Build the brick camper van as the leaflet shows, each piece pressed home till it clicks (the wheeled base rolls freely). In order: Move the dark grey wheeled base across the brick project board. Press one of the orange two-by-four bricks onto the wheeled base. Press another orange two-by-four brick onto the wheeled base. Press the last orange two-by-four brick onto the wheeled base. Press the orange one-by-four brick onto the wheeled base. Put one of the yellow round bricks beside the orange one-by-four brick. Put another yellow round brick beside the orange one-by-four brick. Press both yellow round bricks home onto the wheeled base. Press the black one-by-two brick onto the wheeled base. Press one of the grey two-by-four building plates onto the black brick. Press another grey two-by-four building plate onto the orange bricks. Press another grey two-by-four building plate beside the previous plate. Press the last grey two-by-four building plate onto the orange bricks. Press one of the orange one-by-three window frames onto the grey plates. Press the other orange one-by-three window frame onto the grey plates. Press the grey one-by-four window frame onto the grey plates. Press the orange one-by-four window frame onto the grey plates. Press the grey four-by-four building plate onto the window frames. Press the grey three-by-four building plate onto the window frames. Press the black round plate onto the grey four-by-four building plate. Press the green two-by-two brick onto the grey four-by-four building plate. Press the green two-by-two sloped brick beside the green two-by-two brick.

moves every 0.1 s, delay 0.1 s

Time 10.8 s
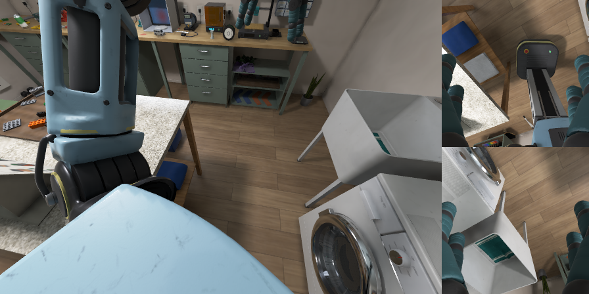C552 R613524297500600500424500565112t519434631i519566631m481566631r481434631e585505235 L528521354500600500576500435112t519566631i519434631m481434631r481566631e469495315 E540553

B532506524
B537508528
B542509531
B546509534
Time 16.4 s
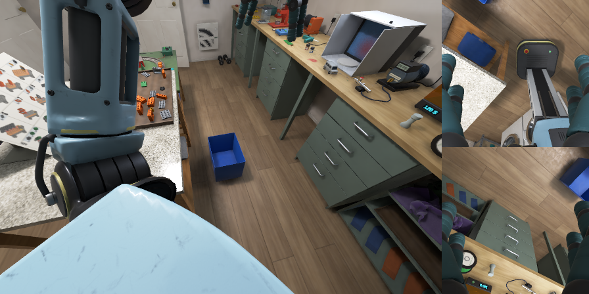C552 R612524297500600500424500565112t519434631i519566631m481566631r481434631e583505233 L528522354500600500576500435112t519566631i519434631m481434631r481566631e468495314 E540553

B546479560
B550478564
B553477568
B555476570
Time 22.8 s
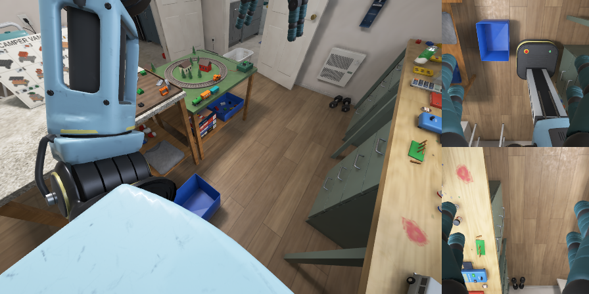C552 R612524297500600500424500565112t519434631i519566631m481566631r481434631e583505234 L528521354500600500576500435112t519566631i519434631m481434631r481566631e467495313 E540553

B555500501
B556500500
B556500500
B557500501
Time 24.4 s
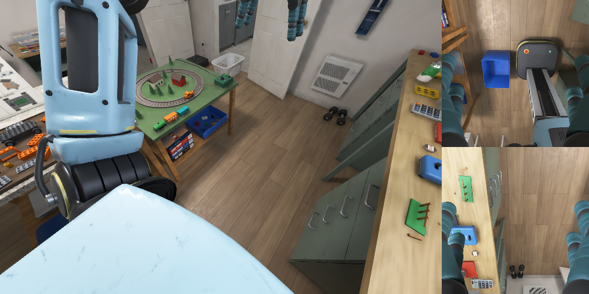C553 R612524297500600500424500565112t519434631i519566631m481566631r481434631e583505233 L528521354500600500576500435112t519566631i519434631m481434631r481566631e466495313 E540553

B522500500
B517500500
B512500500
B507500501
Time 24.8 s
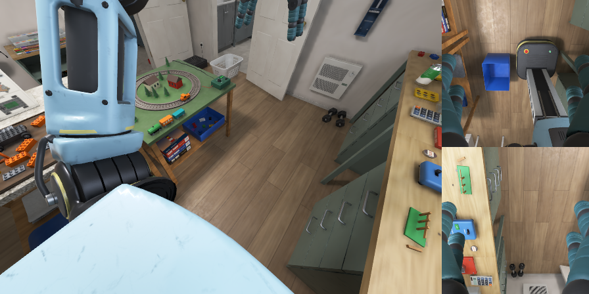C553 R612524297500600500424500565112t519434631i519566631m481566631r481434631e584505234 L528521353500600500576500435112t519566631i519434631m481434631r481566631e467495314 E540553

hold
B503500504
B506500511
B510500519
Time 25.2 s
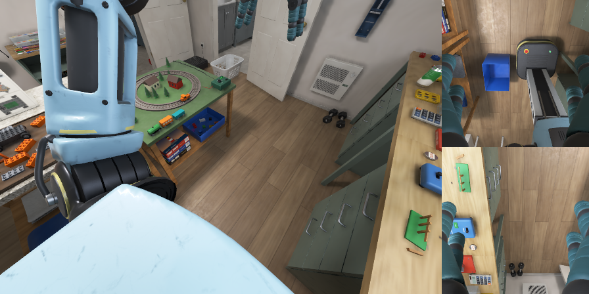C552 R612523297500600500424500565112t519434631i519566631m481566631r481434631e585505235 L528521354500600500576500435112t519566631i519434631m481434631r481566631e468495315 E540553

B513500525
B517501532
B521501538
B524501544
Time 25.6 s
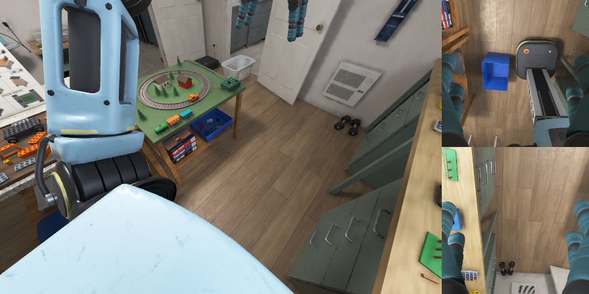C552 R612524297500600500424500565112t519434631i519566631m481566631r481434631e584505234 L528522354500600500576500435112t519566631i519434631m481434631r481566631e469495314 E540553

B527501550
B530501556
B533502562
B536502566
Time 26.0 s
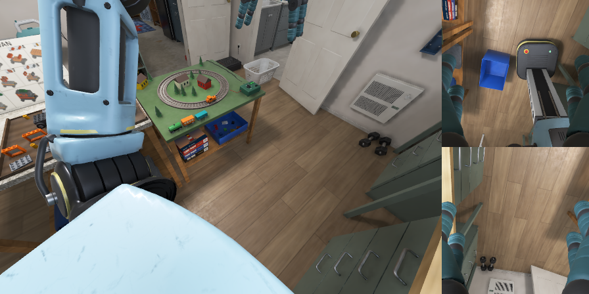C552 R612524297500600500424500565112t519434631i519566631m481566631r481434631e584505232 L528521354500600500576500435112t519566631i519434631m481434631r481566631e469495314 E540553

B538503570
B540503574
B541503577
B543503580
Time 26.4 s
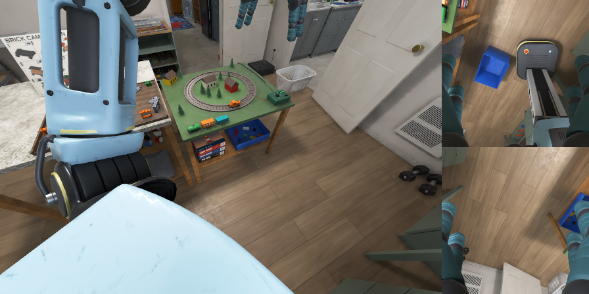C552 R612524297500600500424500565112t519434631i519566631m481566631r481434631e583505231 L528521354500600500576500435112t519566631i519434631m481434631r481566631e469495314 E540553

B544503582
B545504584
B545504585
B546504586
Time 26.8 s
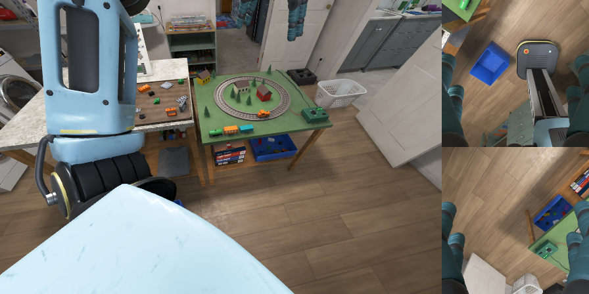C552 R612524297500600500424500565112t519434631i519566631m481566631r481434631e583505231 L528521354500600500576500435112t519566631i519434631m481434631r481566631e469495314 E540553

B545503585
B545503584
B544503583
B544504581
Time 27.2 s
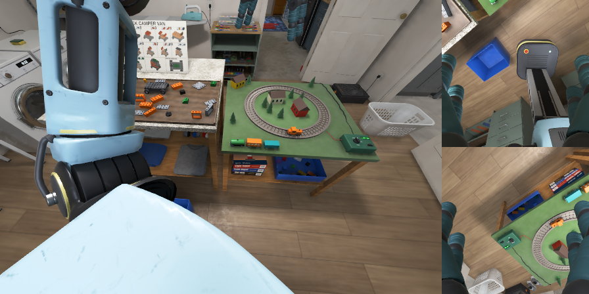C552 R612524297500600500424500565112t519434631i519566631m481566631r481434631e583505230 L528521354500600500576500435112t519566631i519434631m481434631r481566631e469495313 E540553

B542503579
B541503576
B539503573
B537503568
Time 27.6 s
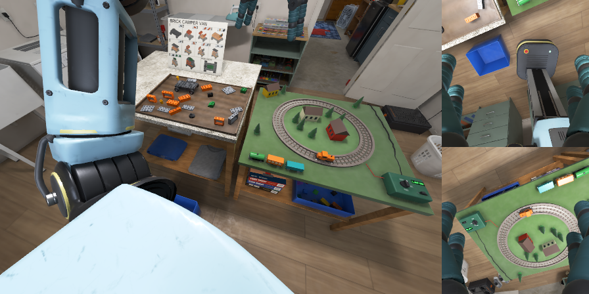C552 R612524297500600500424500565112t519434631i519566631m481566631r481434631e583505231 L528521354500600500576500435112t519566631i519434631m481434631r481566631e469495313 E540553

B534502563
B531501558
B528501554
B525501548
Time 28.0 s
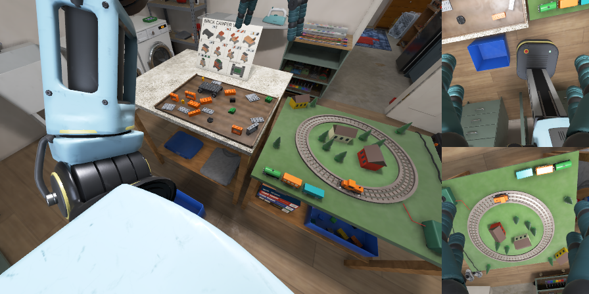C553 R612524297500600500424500565112t519434631i519566631m481566631r481434631e584505232 L528521354500600500576500435112t519566631i519434631m481434631r481566631e469495313 E540553

B522501542
B519501535
B516500529
B512500522
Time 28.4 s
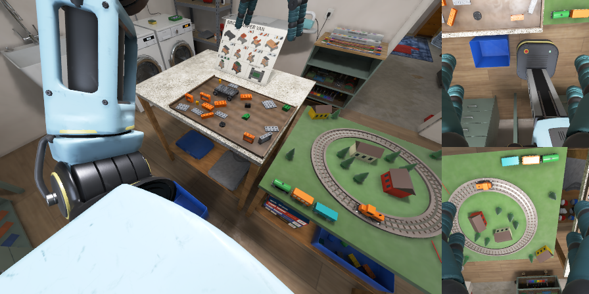C553 R612524297500600500424500565112t519434631i519566631m481566631r481434631e584505233 L528521354500600500576500435112t519566631i519434631m481434631r481566631e468495314 E540553

B508500515
B504500507
hold
hold
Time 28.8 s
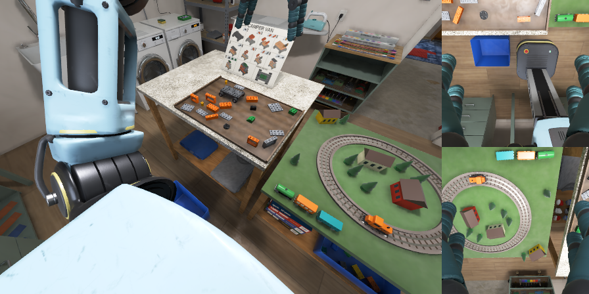C553 R612524297500600500424500565112t519434631i519566631m481566631r481434631e584505234 L528521353500600500576500435112t519566631i519434631m481434631r481566631e468495314 E540553

hold
hold
hold
hold
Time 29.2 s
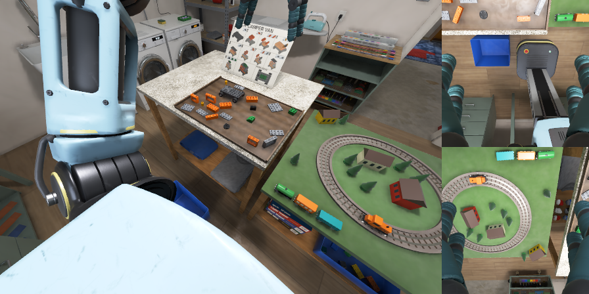C552 R612524297500600500424500565112t519434631i519566631m481566631r481434631e585505235 L528521354500600500576500435112t519566631i519434631m481434631r481566631e468495315 E540553

hold
hold
hold
B506500500
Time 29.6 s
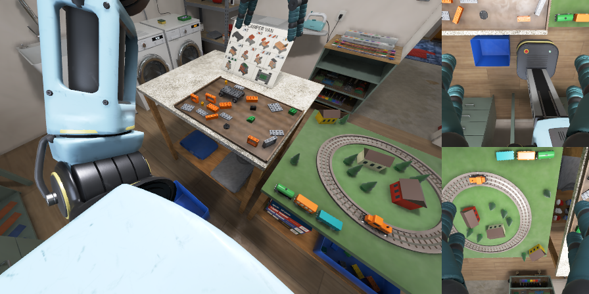C552 R612524297500600500424500565112t519434631i519566631m481566631r481434631e585505235 L528521354500600500576500435112t519566631i519434631m481434631r481566631e468495315 E540553

B516500500
B527499501
B536499501
B543499501
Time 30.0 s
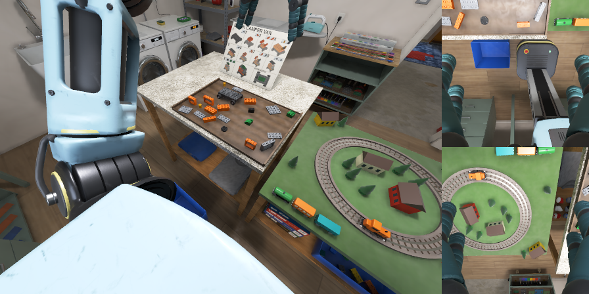C552 R613523298500600500424500565112t519434631i519566631m481566631r481434631e584505236 L528521354500600500576500435112t519566631i519434631m481434631r481566631e469496315 E540553

B547499501
B547498501
B544498501
B538499501
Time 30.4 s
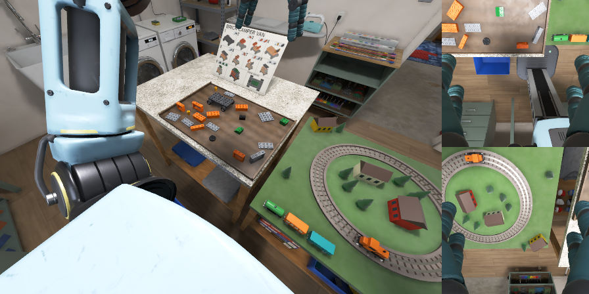C553 R612524297500600500424500565112t519434631i519566631m481566631r481434631e582505233 L528522354500600500576500435112t519566631i519434631m481434631r481566631e466495312 E540553

B530500501
B520500500
B509500500
B507504500
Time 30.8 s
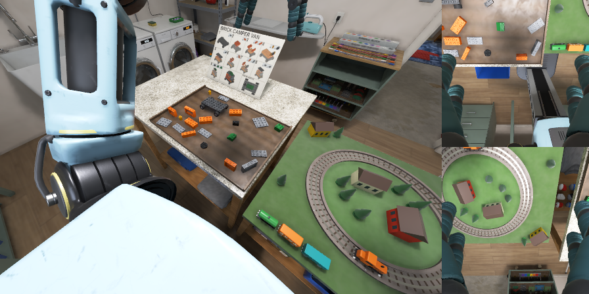C553 R612524297500600500424500565112t519434631i519566631m481566631r481434631e583504233 L527522353500600500576500435112t519566631i519434631m481434631r481566631e466495313 E540553

B514511500
B521517500
B519515500
hold
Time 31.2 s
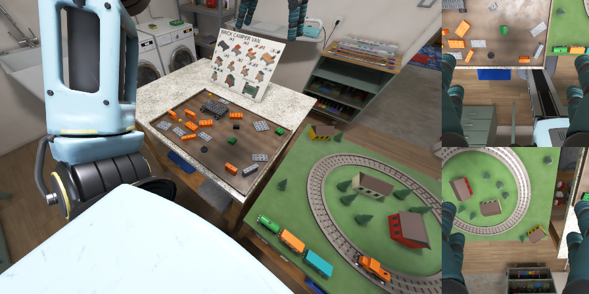C552 R613523298500600500424500565112t519434631i519566631m481566631r481434631e585505236 L528521354500600500576500435112t519566631i519434631m481434631r481566631e469495315 E540553

hold
hold
hold
hold
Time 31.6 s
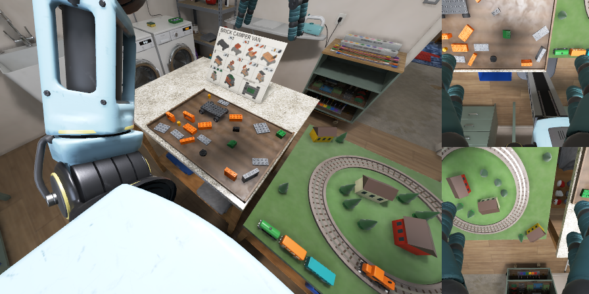C552 R612523296500600500424500565112t519434631i519566631m481566631r481434631e585504235 L528521353500600500576500435112t519566631i519434631m481434631r481566631e467495315 E540553

hold
hold
hold
hold
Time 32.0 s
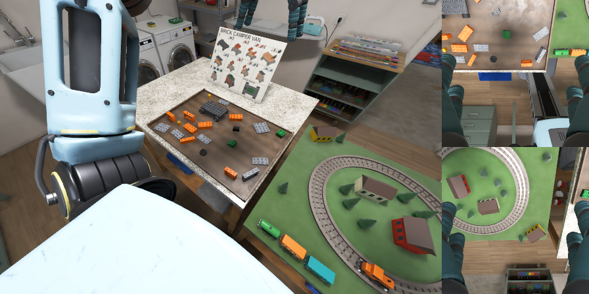C553 R612524297500600499424500565112t519434631i519566631m481566631r481434631e584505235 L528522354500600499576500436112t519566631i519434631m481434631r481566631e469495314 E540553

hold
hold
hold
hold
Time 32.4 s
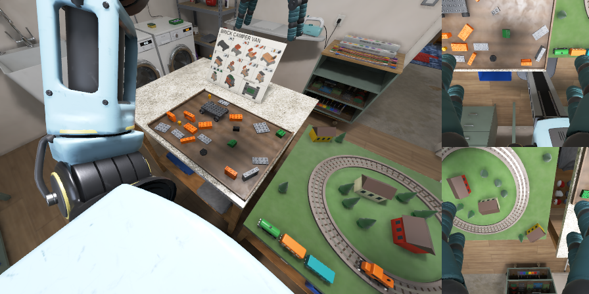C552 R612523297500600500424500565112t519434631i519566631m481566631r481434631e585505236 L528521354500600500576500435112t519566631i519434631m481434631r481566631e468495315 E540553

L499501501t500499500i500501500m500501500r500499500
L495506503t500488500i500512500m500512500r500488500
L491512506e491508511
L492512506t500489500i500511500m500511500r500489500e492509512
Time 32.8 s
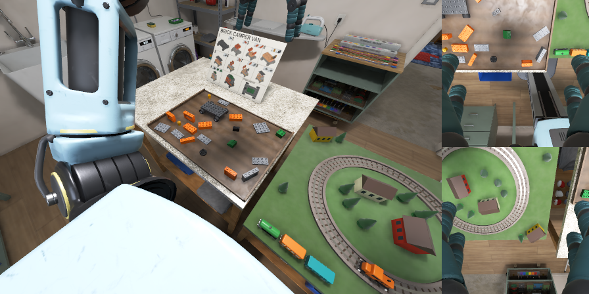C552 R612524297500600500424500565112t519434631i519566631m481566631r481434631e584505235 L527522354500600500576500435104t519560632i519439632m481439632r481561632e468495315 E540553

Lt500489500i500511500m500511500r500489500
L498503502t500498500i500503500m500503500r500496500
Lt500487501i500520501m500520501r500480501
Lt500496500i500504500m500504500r500496500
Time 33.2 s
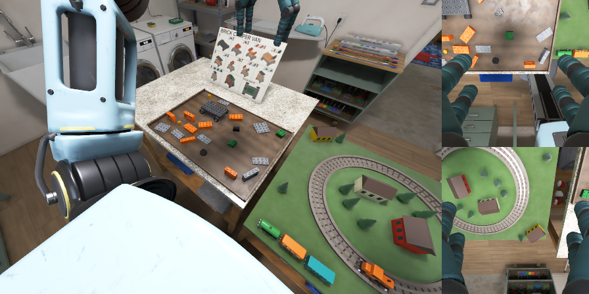C552 R612524297500600500424500565112t519434631i519566631m481566631r481434631e585505235 L526525356500600500576500435084t519550631i519450632m481450632r481550631e465497317 E540553

L499499498i500503499m500503499r500497499
Lt500493499i500510499m500510499r500489499
Lt500501499i500498499m500498499r500502499
L498499498
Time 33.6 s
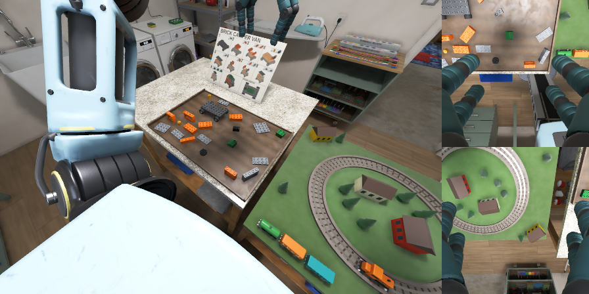C552 R612524297500600500424500565112t519434631i519566631m481566631r481434631e585505235 L526525356500600500576500435066t519541631i519460632m481460632r481540632e465497318 E540553

hold
hold
hold
hold
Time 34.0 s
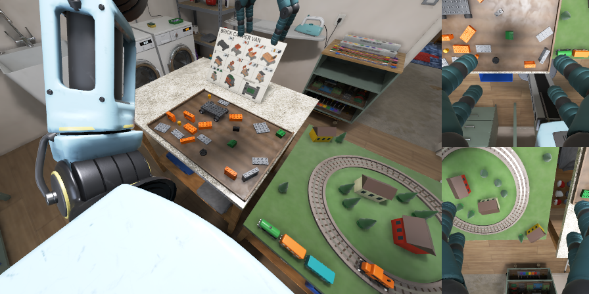C552 R612524297500600500424500565112t519434631i519566631m481566631r481434631e585505235 L526525356500600500576500435074t519545631i519455631m481455631r481545631e465497318 E540553

hold
L500501500500499500500
L500508507500494499500
L500522519499485498500e502517517
L497540535498473497500e499531530
L492559552496461497500e496546538
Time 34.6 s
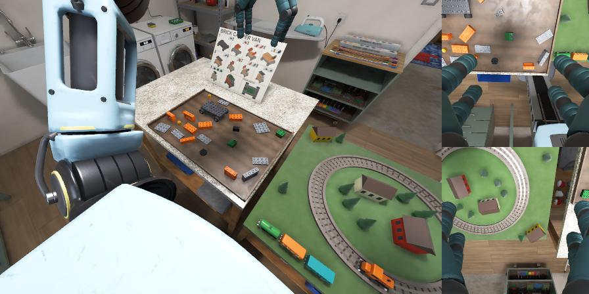C552 R612524297500600500424500565112t519434631i519566631m481566631r481434631e585505235 L526527359501600500580499440074t519545631i519455631m481455631r481545631e465499319 E540553

L482577565496448497500e491558542
L468591573496438498500e485567540
L452599574497430500500e477571534
L436601570499428502500e472570527
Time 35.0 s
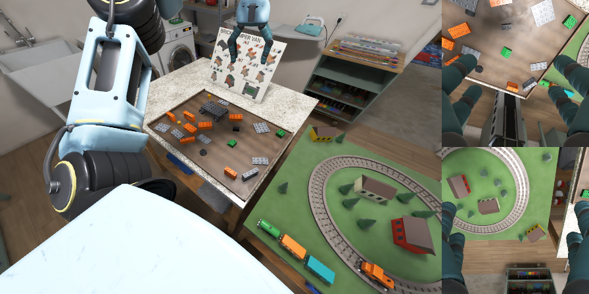C552 R612524297500600500424500565112t519434631i519566631m481566631r481434631e584505235 L522549377505600496599495487074t519545631i519455631m481455631r481545631e462515332 E540553

L426594560500431505500e469564516
L425580547502440506500e470552509
L435560533503453506500e475539504
L455538519503469505500
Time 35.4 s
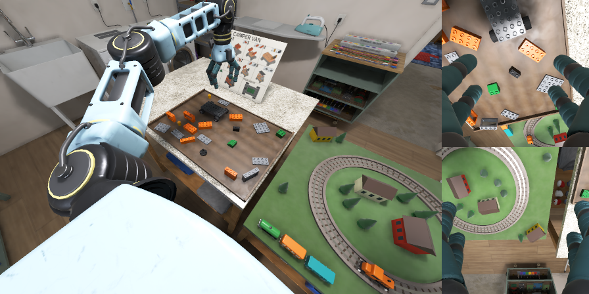C553 R612523297500600500424500565112t519434631i519566631m481566631r481434631e585505235 L501580398504600497581499558074t519545631i519455631m481455631r481545631e453536338 E540553

L476519508502483503500
hold
hold
hold
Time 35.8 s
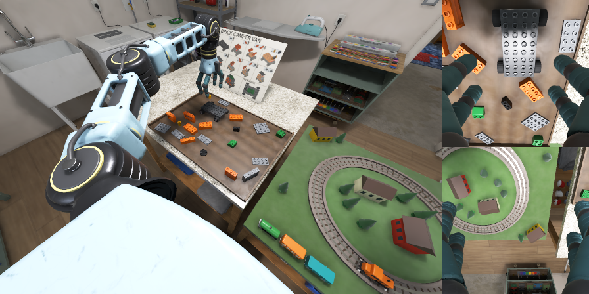C552 R612524297500600500424500565112t519434631i519566631m481566631r481434631e585505234 L490590403500600500562500578074t519545631i519455631m481455631r481545631e449542339 E540553

hold
hold
hold
L501498497
